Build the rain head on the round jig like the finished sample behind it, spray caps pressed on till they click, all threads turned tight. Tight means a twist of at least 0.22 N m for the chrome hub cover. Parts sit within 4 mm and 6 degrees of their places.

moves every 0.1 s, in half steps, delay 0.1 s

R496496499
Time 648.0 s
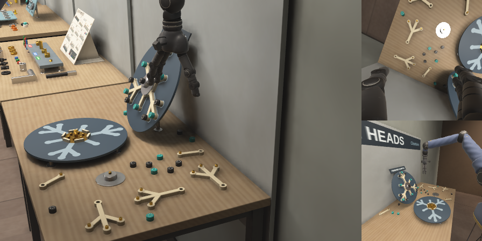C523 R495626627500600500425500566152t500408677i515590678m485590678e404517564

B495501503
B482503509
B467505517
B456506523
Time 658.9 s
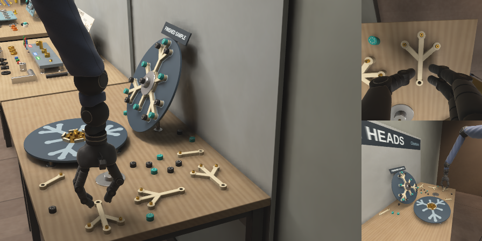C523 R441690563496600499405496468030t500473677i515526678m485526678e409500543

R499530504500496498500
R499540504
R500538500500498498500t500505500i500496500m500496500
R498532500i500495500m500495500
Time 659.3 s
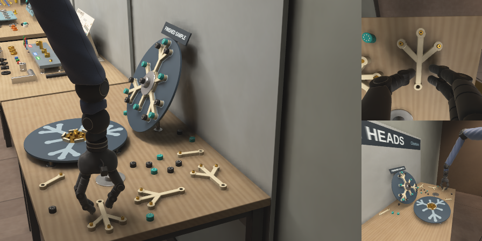C523 R442697564498600499406498466024t500477675i515524678m485524678e410508541

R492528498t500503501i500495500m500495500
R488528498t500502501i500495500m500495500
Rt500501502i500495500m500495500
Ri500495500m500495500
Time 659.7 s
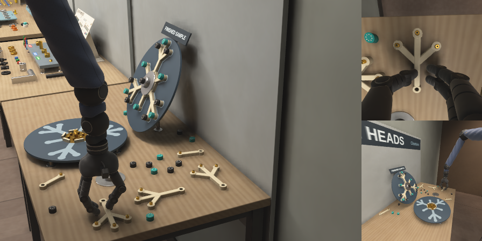C523 R443698565500600500406500466016t500480674i515519678m485519678e410509541

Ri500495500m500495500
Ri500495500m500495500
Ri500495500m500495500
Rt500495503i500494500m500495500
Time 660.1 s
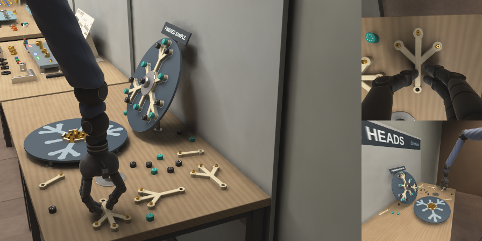C523 R443698565501600500406501466008t500481674i515512678m485512678e410509541

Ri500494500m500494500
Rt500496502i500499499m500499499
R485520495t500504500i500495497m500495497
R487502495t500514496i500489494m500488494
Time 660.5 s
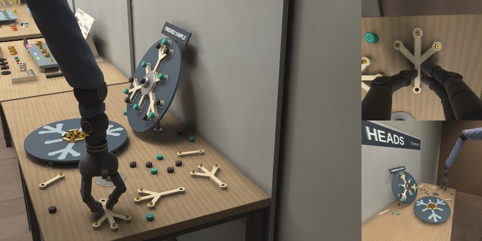C523 R443698565501600500406501466006t500480674i515508677m485508677e410509541

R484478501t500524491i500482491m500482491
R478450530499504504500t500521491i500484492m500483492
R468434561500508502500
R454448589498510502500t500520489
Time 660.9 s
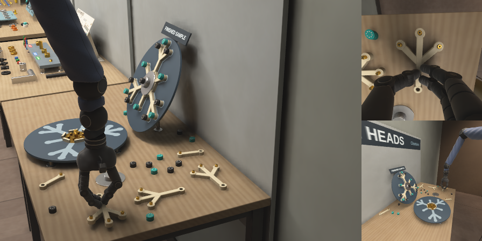C523 R437689572498600499405498469000t500485674i515505676m485503675e409501543

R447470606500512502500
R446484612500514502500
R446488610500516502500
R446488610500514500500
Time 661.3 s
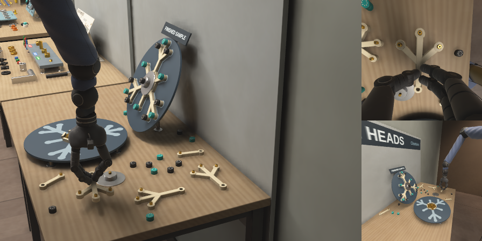C523 R428686593497600499402497478000t500485674i515505676m485503675e410505542

R446488610500514500500
R446486612500514500500
R446486612500514500500
R447486604500512500500
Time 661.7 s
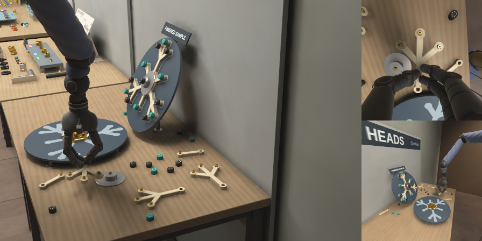C523 R416683619498600500401498490000t500485674i515505676m485503675e411522539

R451488596500512500500
R454488591500512500500
R457490587500512500500
R459490584500510500500
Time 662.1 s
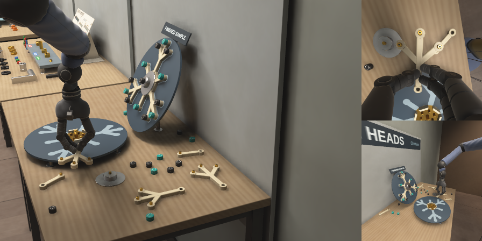C523 R408681636498600500400498497000t500485674i515505676m485503675e410551538

R464492572500508500500
R471492555500506500500
R475494546500506500500
R475494546498506500500
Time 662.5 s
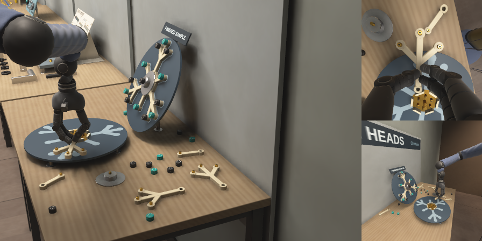C523 R402680650497600501400497503000t500485674i515505676m485503675e410572544

R475494546498506500500e508548542
R477498544500506500500e516518544
R478502543500506500500e520502543
R478506541e518504542
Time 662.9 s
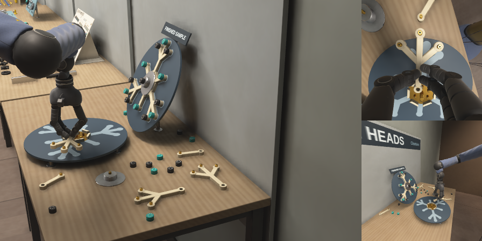C523 R398680659497600501400497507000t500485674i515505676m485503675e412579554

R484512530500502500500e514500531
R489518516500502500500e511494518
R493512505500502500500e507486505
R496502501e506484501
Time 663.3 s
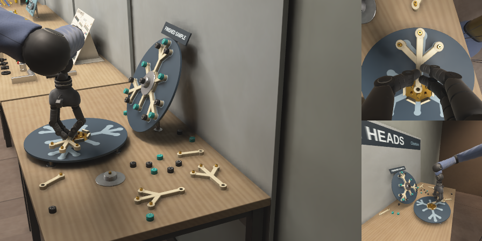C523 R396684663497600500400497509000t500485674i515505676m485503675e415579560

hold
hold
hold
hold
R492500500499502496500
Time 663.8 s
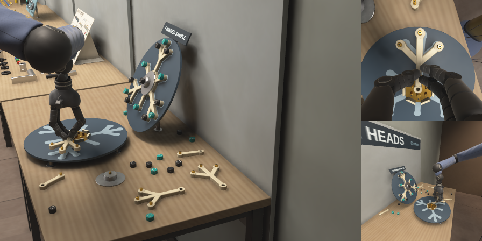C523 R396684663498600500400498509000t500485674i515505676m485503675e416578560

R488506500496504491500e503508515
R490512500e505502515
R496514501e505492505
R496516499e502494500
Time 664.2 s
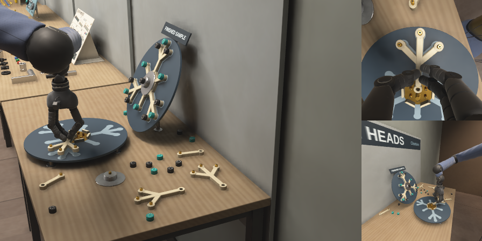C523 R395687663501600499401501511000t500485674i515505676m485503675e416579563

R498512500e502492498
Re502492498
hold
R496496499
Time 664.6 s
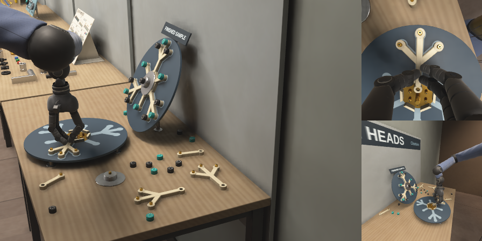C523 R395689663501600499401501511000t500485674i515505676m485503675e417578563

hold
R498498500t500520490m500486492
R498496500t500513494i500492495m500494496
Rt500499500i500508500m500510501e504486499
Rt500489502i500519502m500519502
Rt500486503i500521502m500522503e506482499
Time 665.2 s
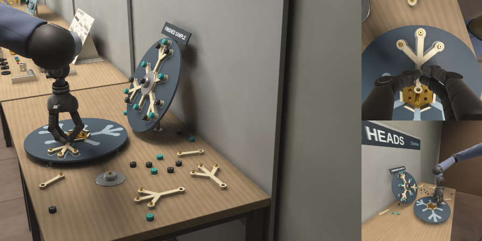C523 R395688663501600499401501511004t500484674i515511676m485511676e418577564

R496496501i500515502m500515502
R498494500t500495501i500506501e506480499
R496494499e505484497
R498488500e505482497
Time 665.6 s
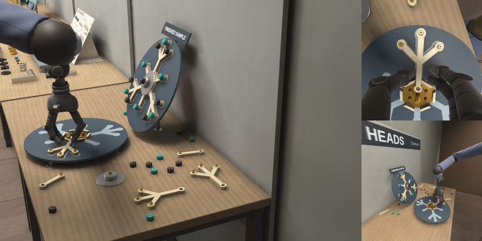C523 R395688663501600499401501511030t500473676i515526678m485526678e419574565

R496474499e505478495
R498460491500502500500e505466487
R498464459500512500500e499444455
R499476422502522500500
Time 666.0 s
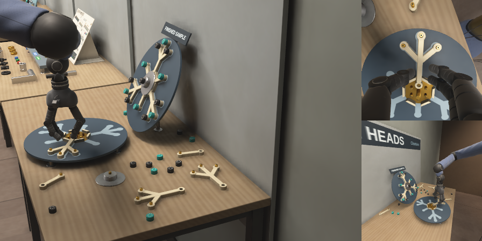C523 R395682660501600499401501514030t500472676i515526678m485526678e419567561

R499490398504528503500
R497500387503530505500
R498504384501532504500
R499504388502532502500
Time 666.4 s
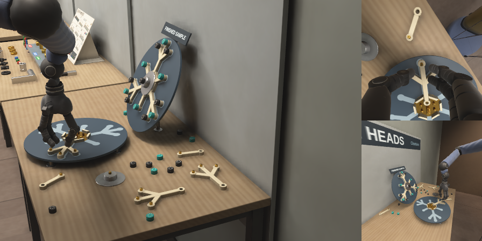C523 R395682634499600500407499538030t500472676i515526678m485526678e413549542

R501506390504532503500
R501506400504530503500
R500514416502524502500
R499522443502516500500
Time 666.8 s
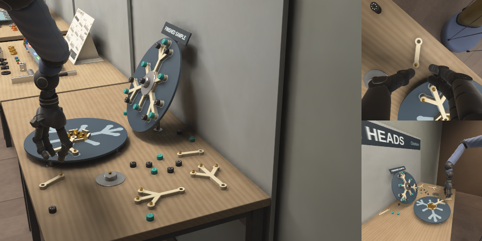C523 R395685615498600502416497555031t500472676i515526678m485526678e406530531

R498526467502508500500
R499522484500504500500
R497514495
R496504499
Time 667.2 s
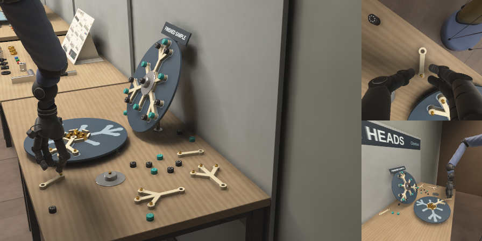C523 R395690612498600503418497557031t500472676i515526678m485526678e406529530

hold
hold
R496514499
R496532499
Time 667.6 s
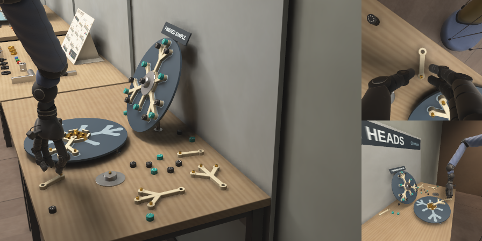C523 R395691612498600503418497557031t500472676i515526678m485526678e406530531

R496542501
R496540501
R496532499
R496524499
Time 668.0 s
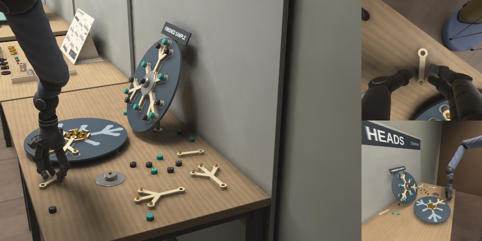C523 R395700612497600502418497557031t500472676i515526678m485526678e408536533

R496512501
R496510501502498500500
Rt500501500i500497499m500497499
Rt500507499i500493498m500493498
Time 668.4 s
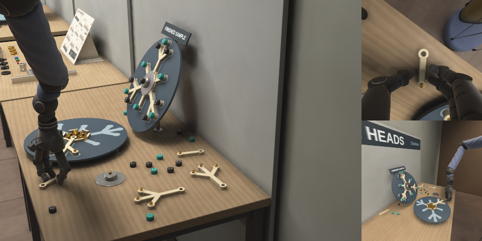C523 R395700612499600502418498557029t500473675i515525678m485525678e408537533

Rt500513497i500488497m500489497
Rt500521492i500483494m500484494
Rt500525490i500482493m500482493
Ri500483494m500483494
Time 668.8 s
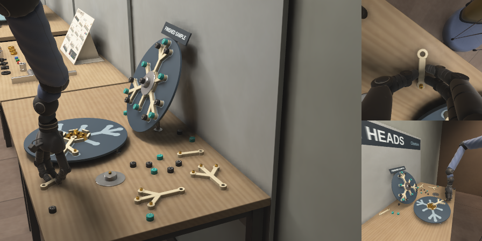C523 R395701612499600502418498557010t500483672i515516675m485516675e408537533

hold
hold
Rt500520492
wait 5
R495500503
R493482503
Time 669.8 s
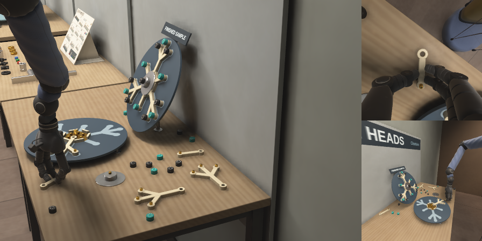C523 R395701612498600502418497557010t500483673i515515676m485516676e408537533

R497456506502504502500t500521491i500482493m500482493
R504426521502518500500
R510414543500534500500
R517432570500552502500
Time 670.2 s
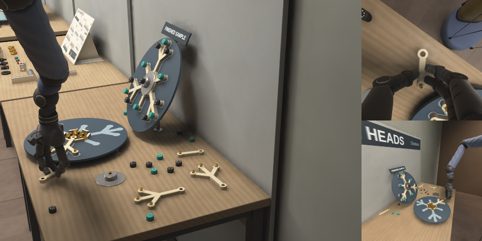C523 R396688616498600504425496566010t500483674i515515676m485516676e407530531

R527458595500568502500
R532478606500578502500
R534482610500582500500
R532482610498582500500
